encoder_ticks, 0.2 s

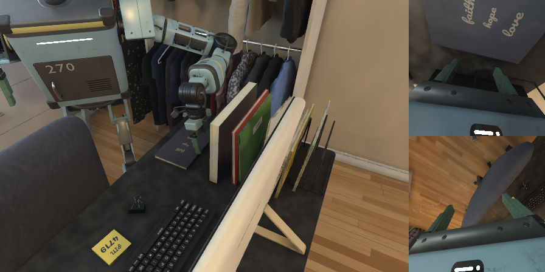R joints 133 40 -84 108 -71 102 -110, 448 -172 359, 0 0 -100, 0 100 0, 110. L joints 45 73 -39 123 53 -84 91, 392 408 57, 15 16 -98, -72 70 0, 80. Torso joints 415. Camera 1171 187 716, -76 22 -61, 28 96 0
3567,2506,1092,3276,1235,3208,801,110,2563,2876,1599,3452,2655,1092,3080,80,415

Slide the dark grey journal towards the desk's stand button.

3567,2505,1092,3275,1235,3208,801,110,2555,2863,1592,3432,2638,1106,3072,80,415
